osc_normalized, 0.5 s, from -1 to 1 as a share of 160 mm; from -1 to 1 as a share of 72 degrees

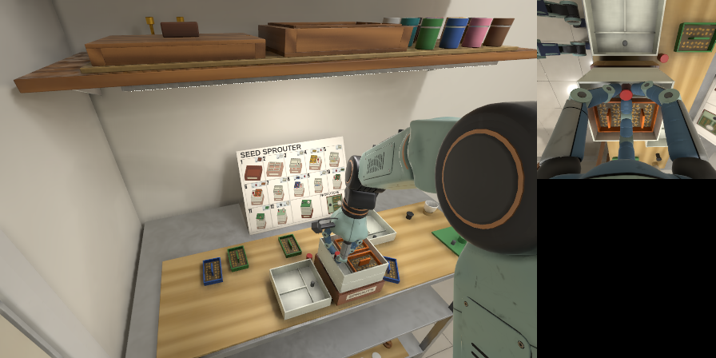R 422 -113 131, 1 8 -100, 88 -48 -3, 18, tips 0 -17 146, 15 8 146, -15 8 147. Base. Head -16 34. Camera 60 186 662, 80 -23 -56, -28 -96 0

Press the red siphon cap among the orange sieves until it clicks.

[0.000, 0.000, 0.012, 0.000, 0.000, 0.000, 0.67, 0.000, -0.017, -0.004, 0.021, 0.014, 0.002, -0.012, 0.007, 0.001, 0.000, 0.000, 0.000, 0.000, 0.000]
